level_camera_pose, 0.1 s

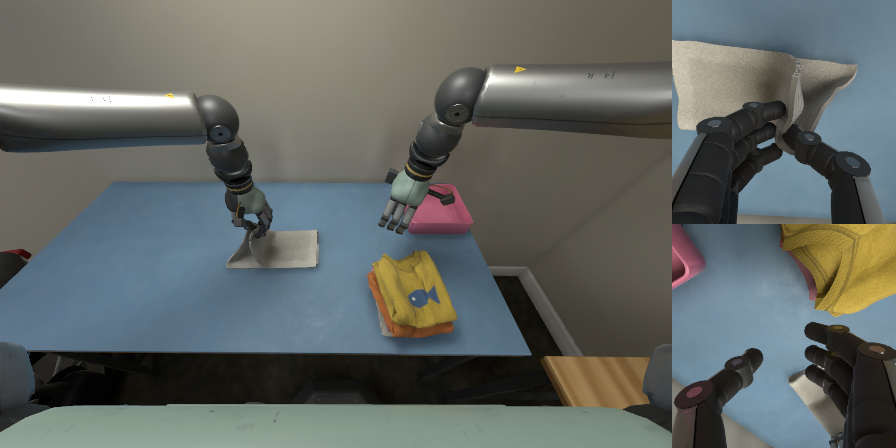R 150 431 398, -15 99 3, -36 -3 -93, 39, tips 0 -29 145, 23 27 147, 0 27 147, -23 27 147. L -223 479 403, -3 100 0, -100 -3 -6, 4, tips 0 7 142, 23 -8 145, 0 -14 146, -23 -7 144. Base. Head 0 49. Camera 602, 0 75 66, 100 0 0
R538608349485599503464497407039t500500500i500500500m500500500r500500500 L444620351497600500400497494004t500500500i500500500m500500500r500500500 B500500500 E500500

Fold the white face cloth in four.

R541607350484599502466497406039 L448619351492600500401492494000t500491496i500503499m500509497r500502499 E501500
